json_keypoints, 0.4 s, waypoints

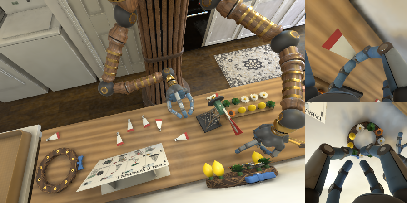R 618 -51 1039, 100 6 -1, -5 97 26, 32, tips 0 -26 178, 27 0 179, 0 26 179, -27 0 179. L 853 319 902, 21 0 -98, 98 1 21, 8, tips 0 13 162, 134 0 165, -1 -15 162, -134 0 166. Base. Camera 881 -220 1754, -47 2 -88, 21 97 -9
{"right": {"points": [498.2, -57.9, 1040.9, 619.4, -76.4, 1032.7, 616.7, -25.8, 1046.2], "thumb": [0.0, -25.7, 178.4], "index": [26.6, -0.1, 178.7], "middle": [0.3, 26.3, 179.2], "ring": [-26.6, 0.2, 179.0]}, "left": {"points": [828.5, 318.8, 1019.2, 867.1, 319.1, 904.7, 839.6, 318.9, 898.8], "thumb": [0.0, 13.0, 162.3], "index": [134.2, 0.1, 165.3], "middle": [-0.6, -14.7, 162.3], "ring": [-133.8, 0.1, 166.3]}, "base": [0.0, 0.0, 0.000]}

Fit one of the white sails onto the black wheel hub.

{"right": {"points": [498.0, -57.5, 1040.9, 619.1, -75.9, 1032.9, 616.4, -25.5, 1046.2], "thumb": [0.0, -26.4, 179.0], "index": [26.3, -0.3, 179.5], "middle": [0.2, 26.2, 179.3], "ring": [-26.5, 0.2, 179.0]}, "left": {"points": [782.7, 413.6, 1054.9, 861.7, 431.2, 965.7, 845.6, 431.7, 953.8], "thumb": [0.0, 8.2, 159.1], "index": [134.3, 0.0, 165.2], "middle": [0.5, -7.7, 157.1], "ring": [-133.9, 0.1, 166.3]}}
